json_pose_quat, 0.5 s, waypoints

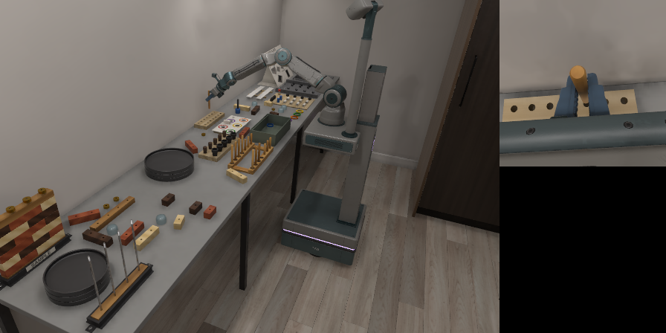R 859 83 141, 71 0 -71, 0 -100 0, 11. Base. Camera -290 2146 980, 33 -80 -50, -92 -39 3
{"arm": {"position": [0.859, 0.083, 0.141], "rotation": [0.001, 0.924, -0.001, 0.383], "gripper": 0.011}, "base": [0.000, 0.000, 0.000]}

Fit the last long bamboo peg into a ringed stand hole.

{"arm": {"position": [0.794, 0.132, 0.218], "rotation": [0.001, 0.924, 0.000, 0.383], "gripper": 0.000}}
